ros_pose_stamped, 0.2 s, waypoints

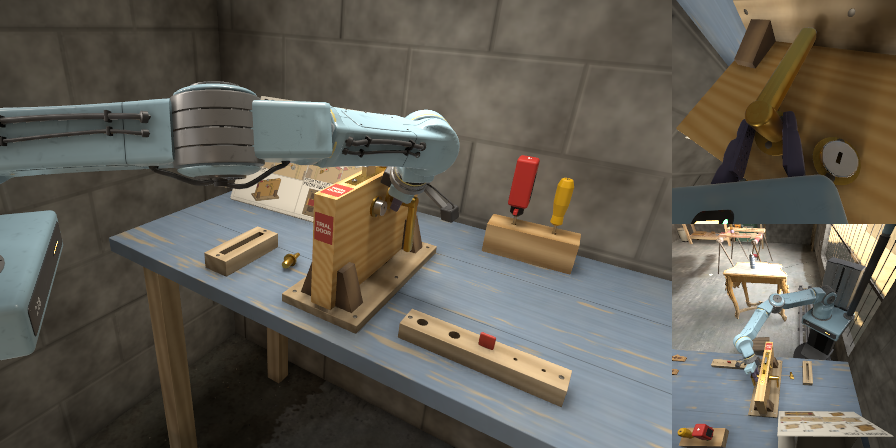R 778 5 164, 17 61 -78, -69 -49 -53, 33. Base. Camera 353 -684 486, 36 83 -42, 92 -38 5
pose: {position: {x: 0.7779, y: 0.0052, z: 0.1641}, orientation: {x: -0.861, y: 0.383, z: 0.050, w: 0.332}}
gripper: {position: 0.0331}
base: {forward: 0.0000, left: 0.0000, turn_left: 0.000}

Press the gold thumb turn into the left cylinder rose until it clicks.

pose: {position: {x: 0.7739, y: -0.0073, z: 0.1781}, orientation: {x: -0.861, y: 0.383, z: 0.049, w: 0.332}}
base: {forward: -0.0001, left: 0.0000, turn_left: 0.000}
